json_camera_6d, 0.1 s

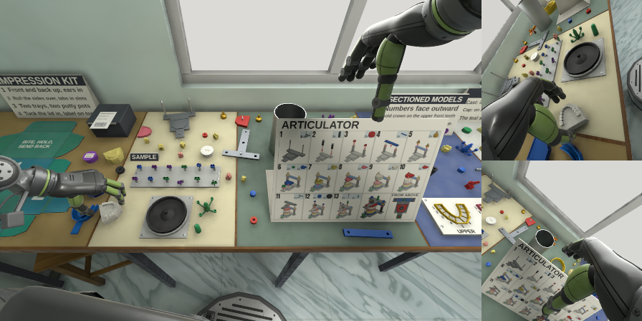R 204 -116 360, 0 64 77, -10 -76 64, 96, tips 15 -12 123, 21 106 124, 4 106 125, -13 107 122, -28 104 102. L -363 120 570, 1 64 77, -86 40 -33, 59, tips 15 -10 124, 24 -84 126, 6 -84 125, -10 -40 66, -21 -39 59. Base. Camera 562, 0 -64 -77
{"right": {"position": [0.204, -0.116, 0.360], "rotation": [-0.995, 0.075, -0.064, -0.098, -0.761, 0.641], "gripper": 0.096, "thumb": [0.015, -0.012, 0.123], "index": [0.021, 0.106, 0.124], "middle": [0.004, 0.106, 0.125], "ring": [-0.013, 0.107, 0.122], "little": [-0.028, 0.104, 0.102]}, "left": {"position": [-0.363, 0.120, 0.570], "rotation": [0.517, 0.656, -0.549, -0.856, 0.401, -0.327], "gripper": 0.059, "thumb": [0.015, -0.010, 0.124], "index": [0.024, -0.084, 0.126], "middle": [0.006, -0.084, 0.125], "ring": [-0.010, -0.040, 0.066], "little": [-0.021, -0.039, 0.059]}, "base": [0.000, 0.000, 0.000]}

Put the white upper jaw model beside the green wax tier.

{"right": {"position": [0.204, -0.116, 0.360], "rotation": [-0.995, 0.074, -0.065, -0.098, -0.761, 0.641], "gripper": 0.096, "thumb": [0.015, -0.012, 0.123], "index": [0.021, 0.106, 0.124], "middle": [0.004, 0.106, 0.125], "ring": [-0.013, 0.107, 0.122], "little": [-0.028, 0.104, 0.102]}, "left": {"position": [-0.364, 0.130, 0.582], "rotation": [0.518, 0.657, -0.548, -0.855, 0.401, -0.328], "gripper": 0.059, "thumb": [0.015, -0.010, 0.124], "index": [0.024, -0.084, 0.126], "middle": [0.006, -0.084, 0.125], "ring": [-0.010, -0.040, 0.065], "little": [-0.021, -0.039, 0.059]}, "base": [0.000, 0.000, 0.000]}
